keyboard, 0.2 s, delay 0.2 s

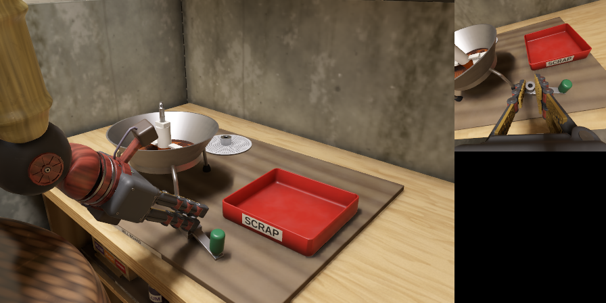R -72 343 546, 50 63 60, 66 16 -73, 22. Camera 405, -1 40 91, 100 2 0

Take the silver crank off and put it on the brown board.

> z18
